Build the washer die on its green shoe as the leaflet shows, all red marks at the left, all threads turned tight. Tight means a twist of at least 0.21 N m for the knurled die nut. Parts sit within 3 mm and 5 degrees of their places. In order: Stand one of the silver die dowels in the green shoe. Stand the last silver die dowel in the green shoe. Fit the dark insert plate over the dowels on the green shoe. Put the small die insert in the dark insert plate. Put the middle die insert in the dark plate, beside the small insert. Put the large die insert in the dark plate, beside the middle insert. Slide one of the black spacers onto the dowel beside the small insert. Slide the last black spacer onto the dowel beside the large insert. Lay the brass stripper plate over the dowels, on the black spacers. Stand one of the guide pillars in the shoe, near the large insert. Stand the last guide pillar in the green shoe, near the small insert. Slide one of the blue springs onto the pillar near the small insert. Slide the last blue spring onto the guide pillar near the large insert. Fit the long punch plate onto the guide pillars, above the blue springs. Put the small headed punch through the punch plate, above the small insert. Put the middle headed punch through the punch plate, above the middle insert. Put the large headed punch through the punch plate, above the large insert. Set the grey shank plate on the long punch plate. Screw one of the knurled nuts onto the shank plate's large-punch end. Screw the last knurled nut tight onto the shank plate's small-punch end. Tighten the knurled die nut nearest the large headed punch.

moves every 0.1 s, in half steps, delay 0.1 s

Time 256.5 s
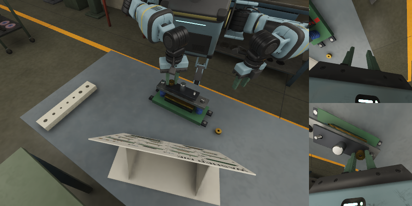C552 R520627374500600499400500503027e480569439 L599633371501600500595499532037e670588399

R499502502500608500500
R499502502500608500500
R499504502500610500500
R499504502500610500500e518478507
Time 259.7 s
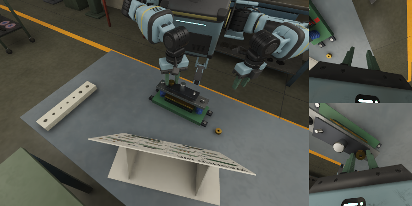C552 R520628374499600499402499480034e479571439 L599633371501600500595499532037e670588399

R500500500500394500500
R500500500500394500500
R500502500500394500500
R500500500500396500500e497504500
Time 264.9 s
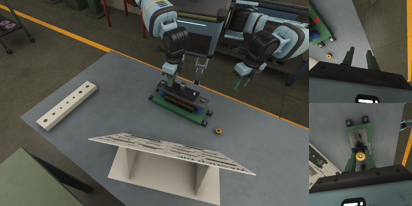C552 R520628374500600499550501587027e488559442 L599633371501600500595499532037e670588399

R499500502502498501510
R499500502502498501507
hold
hold
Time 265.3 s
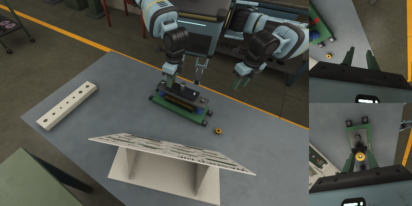C552 R520628374499600500550501587034e488559442 L599633371501600500595499532037e670588399

R500500500500496500500
R500500500500484500500
R500502500501466498500
R500500500501436498500e478522492
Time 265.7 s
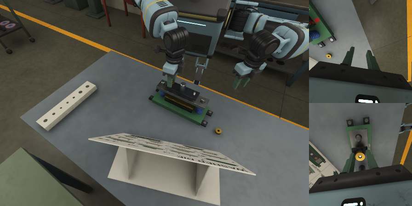C552 R520628374499600500542501591034e488559442 L599633371501600500595499532037e670588399

R500500500500408500500
R500500500500396500500
R501500498500394500500
R501500498500396500500
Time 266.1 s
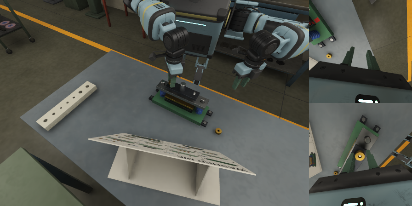C552 R520628374500600500474500597034e483564441 L599633371501600500595499532037e670588399

R500500500500392500500
R500500500500394500500
R500500500500394500500
R502500501500394500500
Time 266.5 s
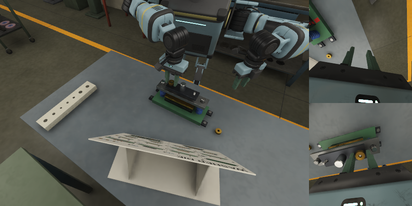C552 R520628374499600499412500548034e480568440 L599633371501600500595499532037e670588399

R500500500500394500500
R500500500500394500500e497512495
R500500500500394500500
R500500500502394501500
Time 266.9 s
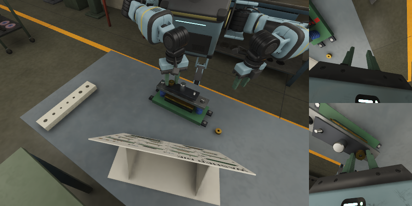C552 R520628374500600499405499469034e479571439 L599633371501600500595499532037e670588399

R500500500502394501500
R500500500501394498500
R500500500501394498500e496508499
R500500500500394500500
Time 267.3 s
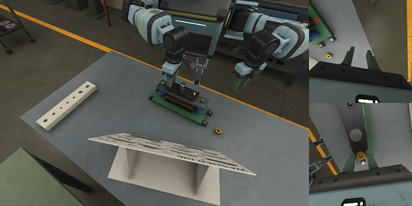C552 R520628374500600500457500410034e477575438 L599633371501600500595499532037e670588399

R501500498500394500500
R500502500500394500500e498504499
R500500500500396500500
R500498500500394500500
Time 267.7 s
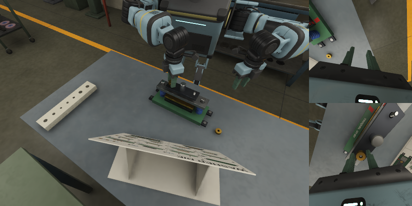C552 R520628374500600499535499406034e477576438 L599633371501600500595499532037e670588399

R500500500500392500500
R500500500500394500500
R500502500502394501500
R500500500500394500500e503502497
